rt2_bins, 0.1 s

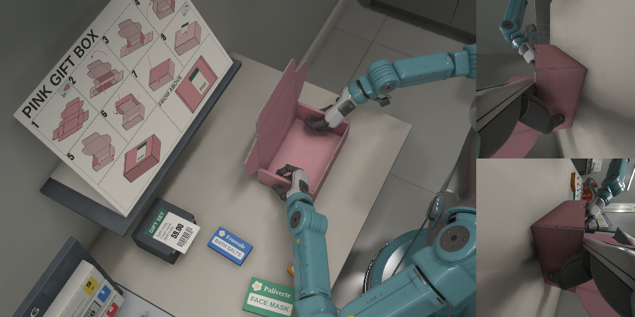R 528 -103 27, 72 -1 -69, 3 100 1, 4, tips 14 41 123, 21 60 124, 4 61 124. L 523 126 38, 73 -5 -68, -3 99 -11, 4, tips 15 -38 122, 24 -55 124, 4 -58 123. Base. Camera 218 701 1377, 28 -39 -88, -87 -49 -7

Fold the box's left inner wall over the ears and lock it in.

0 128 128 128 128 128 128 255 128 126 129 128 130 128 128 128 128 128 128 126 133 126 127 255 128 131 130 128 126 129 128 127 128 128 128 128
